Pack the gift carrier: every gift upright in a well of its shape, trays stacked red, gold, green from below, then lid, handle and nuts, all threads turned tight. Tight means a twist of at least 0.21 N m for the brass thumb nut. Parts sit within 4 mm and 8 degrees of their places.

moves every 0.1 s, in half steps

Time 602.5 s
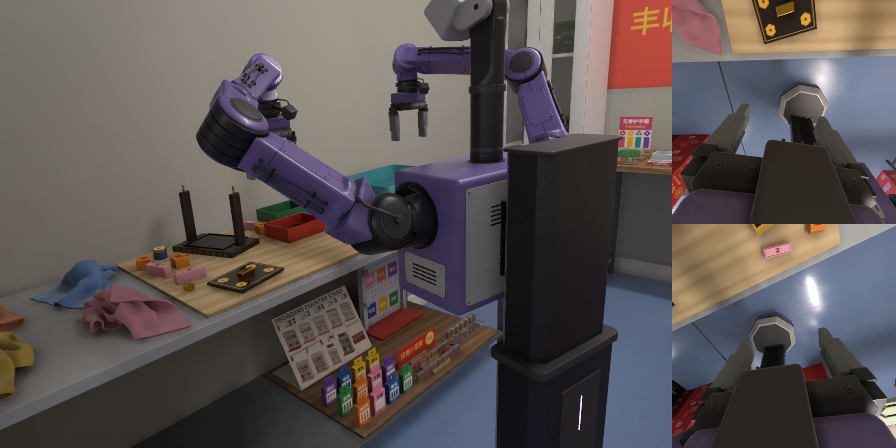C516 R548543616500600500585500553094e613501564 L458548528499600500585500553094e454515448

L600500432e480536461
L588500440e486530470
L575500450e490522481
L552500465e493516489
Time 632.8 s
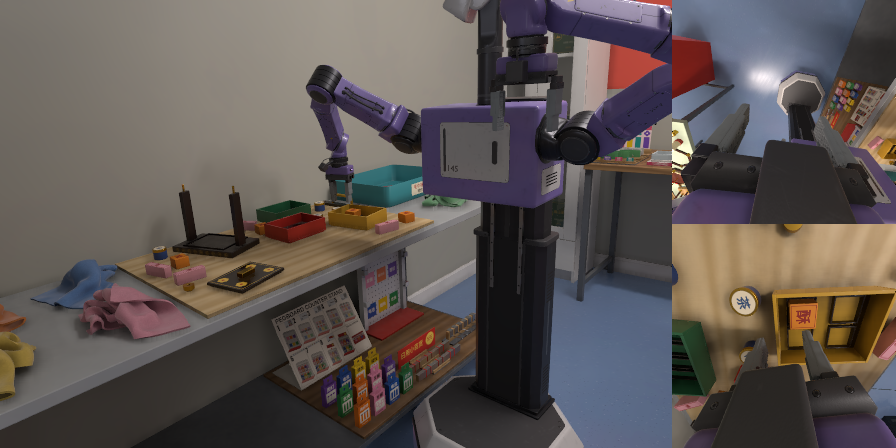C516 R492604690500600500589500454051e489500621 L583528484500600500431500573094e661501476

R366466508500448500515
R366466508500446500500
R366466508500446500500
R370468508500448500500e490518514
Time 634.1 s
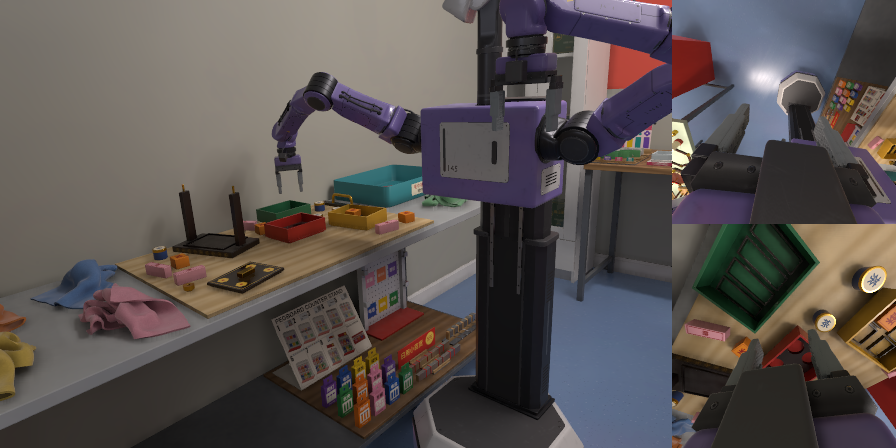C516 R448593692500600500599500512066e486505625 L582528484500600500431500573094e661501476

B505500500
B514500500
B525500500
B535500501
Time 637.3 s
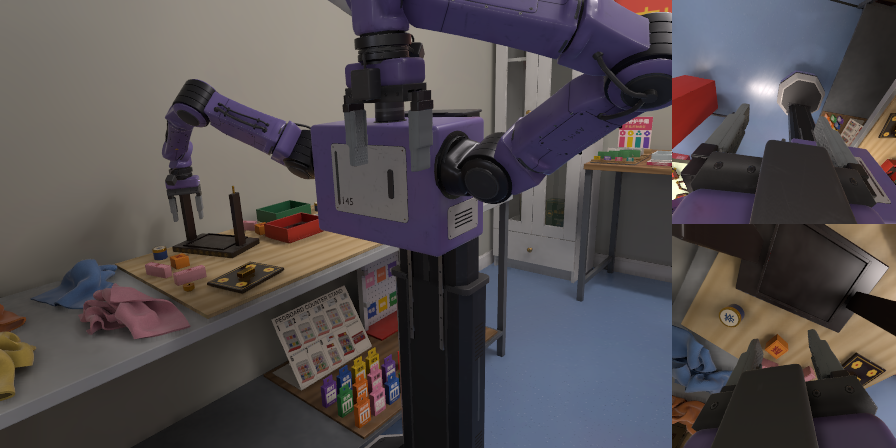C516 R374593619500600500599500514066e413505553 L511528413500600500430500572094e590501406

R454520505500480500500
R425534508500468500500
R406544510500460500500
R396550509500456500500
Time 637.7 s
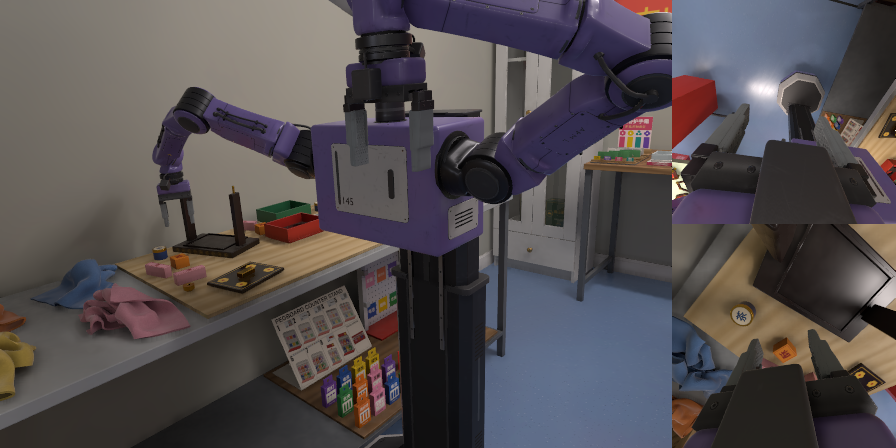C516 R364597620500600500596500528066e410510558 L511528413500600500430500572094e590501406

R394550510500456500500
R409542508501462502500
R427532507501470502500
R454518505499480503500
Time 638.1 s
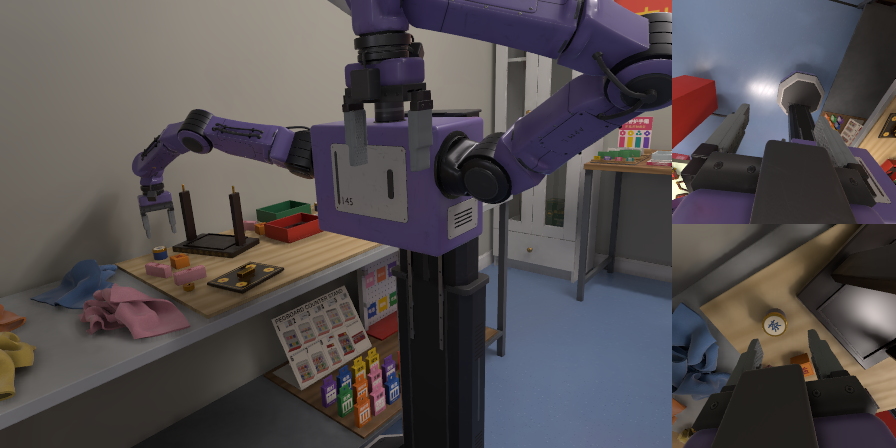C516 R349605622501600500587499549066e408524569 L511528413500600500430500572094e590501406

hold
hold
R498500501501500502500
hold
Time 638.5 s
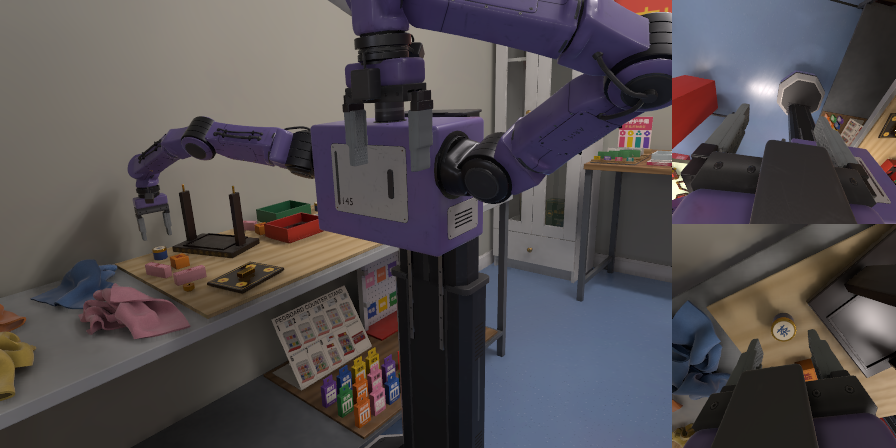C516 R346606622500600499585500553066e408527571 L511528413500600500430500572094e590501406

hold
R499518498
R499536498501500502500
R501554497
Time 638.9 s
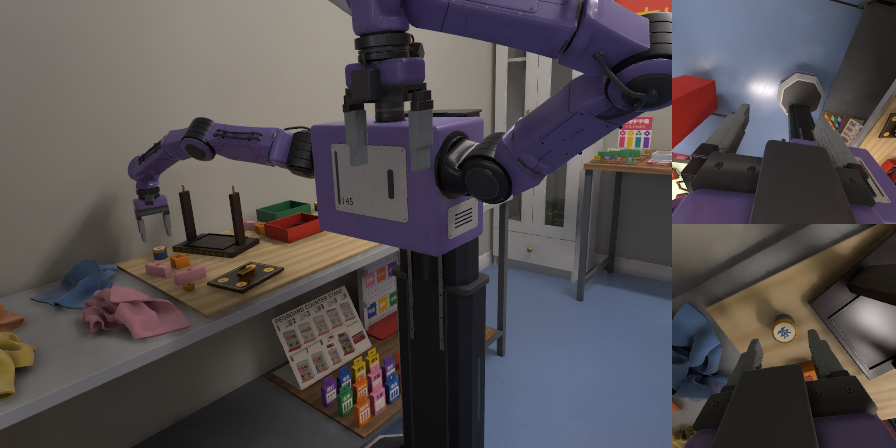C516 R346608622500600500585500553066e408528571 L511528413500600500430500572094e590501406

R500560500
R500558500
R501548502
R500530500
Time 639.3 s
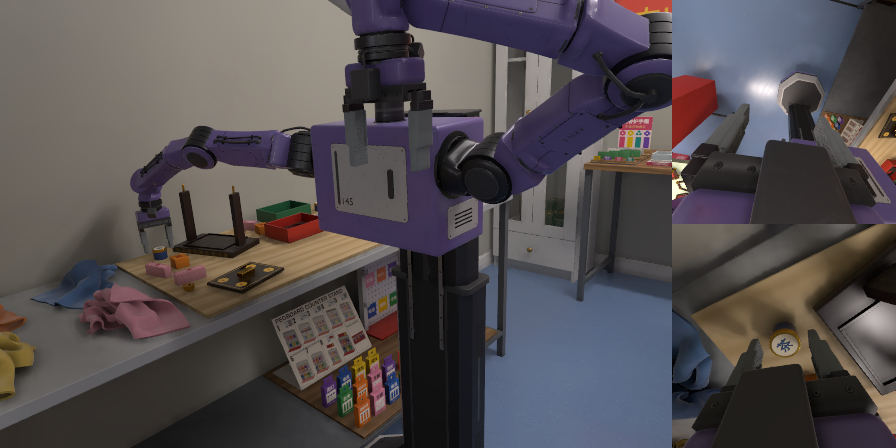C516 R346618622500600500585500553066e407534572 L511528413500600500430500572094e590501406

R500514500
hold
hold
hold
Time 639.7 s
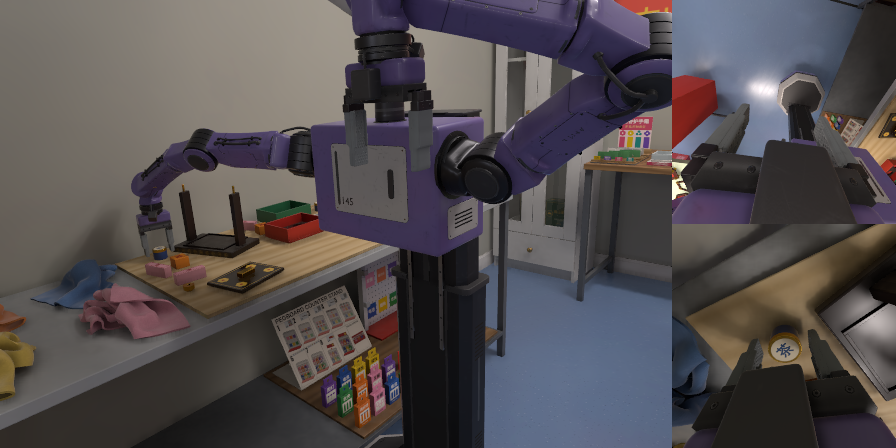C516 R346620622499600500585500553066e408535573 L511528413500600500430500572094e590501406

R500500500500500500460
R500500500500500500460
R500500500500500500460
R500500500500500500490
R500500500500500500490
R500500500500500500490
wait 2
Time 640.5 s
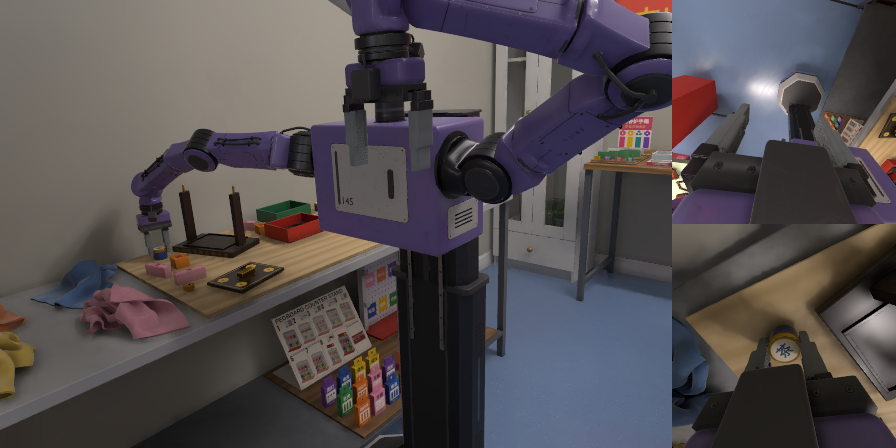C516 R345620622500600500585500553042e408535573 L511528413500600500430500572094e590501406

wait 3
R502474499e497484490
R502448499e497468483
R510418501500498500500
R525402503
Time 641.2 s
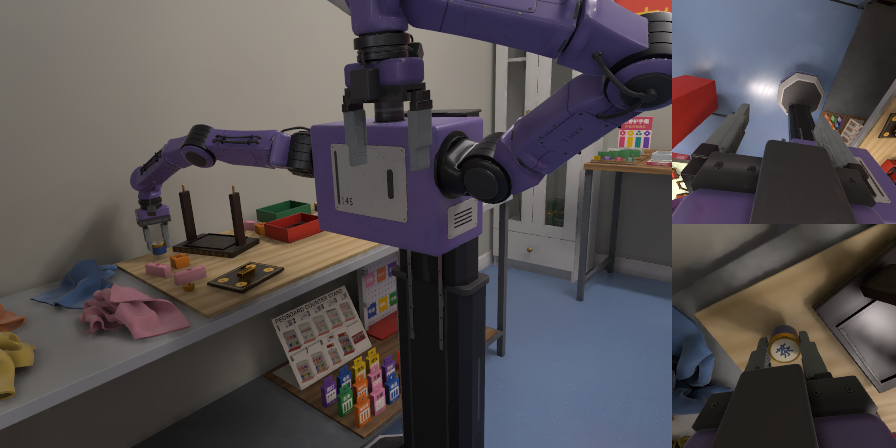C516 R346613622499600500585500553042e407531571 L511528414500600500430500572094e590501406

R559408509500494500500
R591424515500492500500
R616442521499492498500
R626452522501490497500e523420461
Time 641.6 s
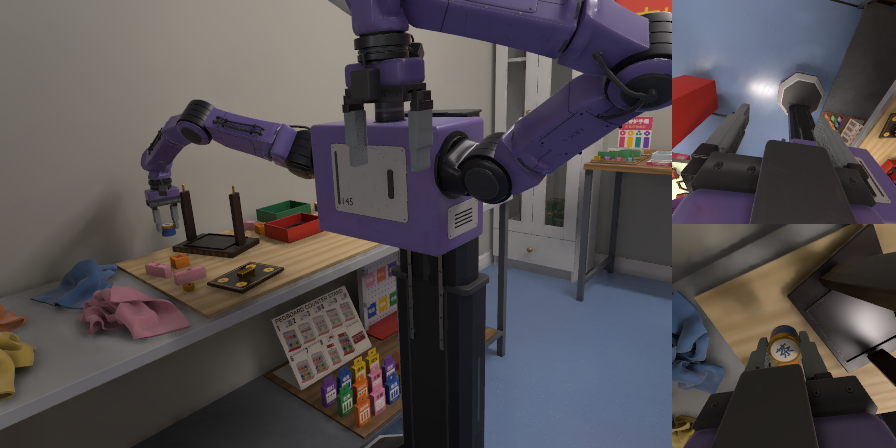C516 R357600624498600500583501556042e410515564 L511528413500600500430500572094e590501406

R630458522501490497500e523432465
R629460520501490497500e525440468
R626462520499492498500e526446477
R619464519499492498500
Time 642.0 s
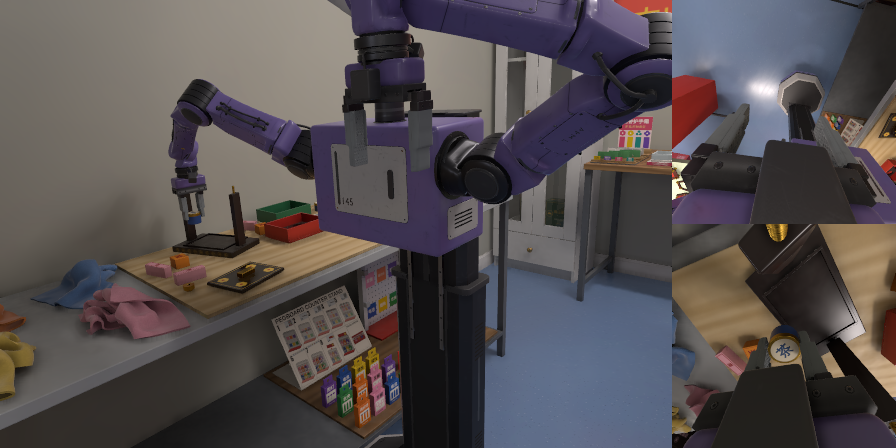C516 R378593628499600501580501560042e414504559 L511528413500600500430500572094e590501406

R601470516499492498500
R580478513
R549486508501496497500
hold
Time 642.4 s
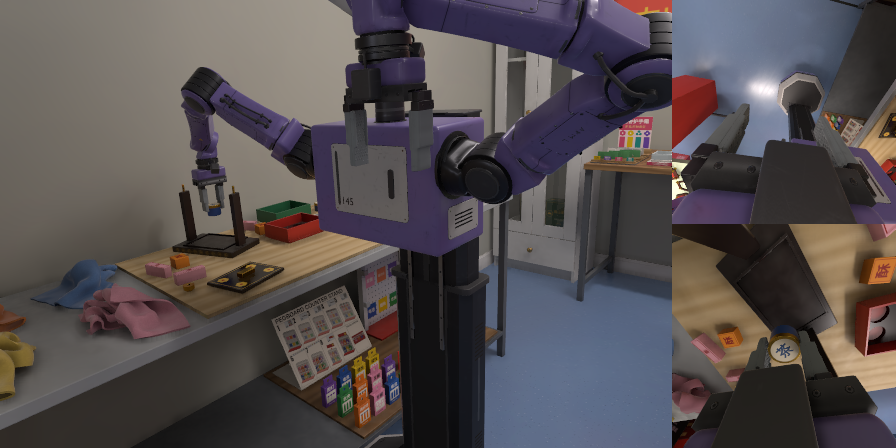C516 R393589630499600500578501563042e417498558 L511528413500600500430500572094e590501406

R508498502
hold
hold
hold
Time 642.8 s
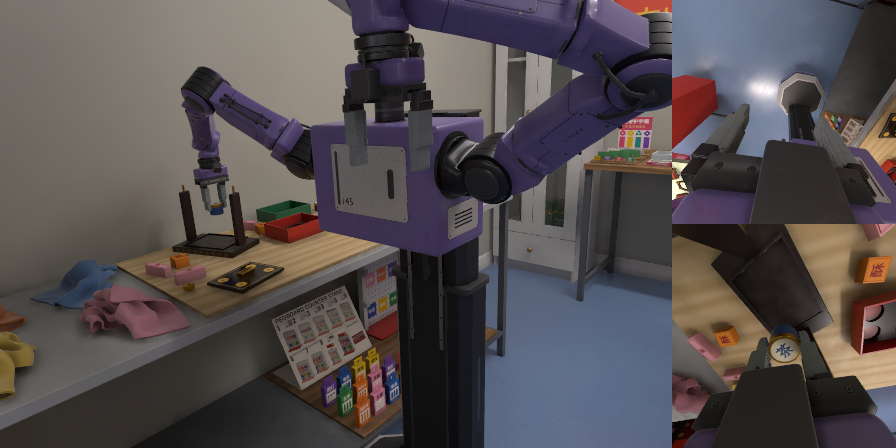C516 R394588630500600500577500564042e417498558 L511528413500600500430500572094e590501406

B496500500
B484500500
B468500500
B454500500
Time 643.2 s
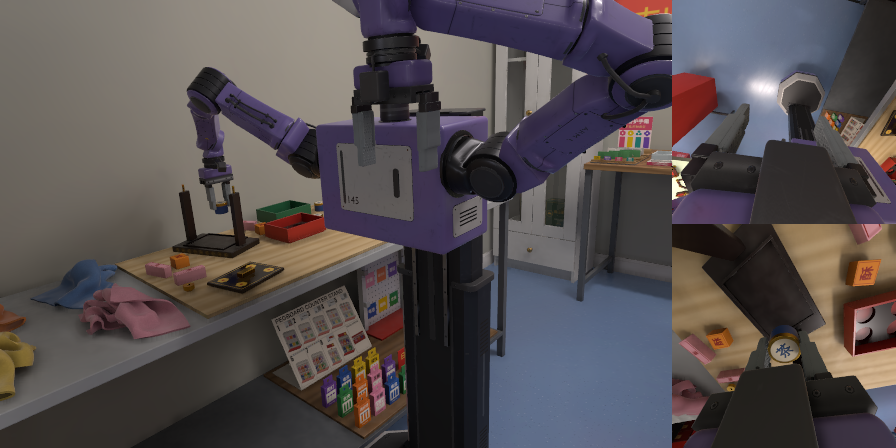C516 R399589635500600501577499564042e422498562 L516528418501600500430500572094e594501411

B446500500
B446500500
B453500500
B467500500
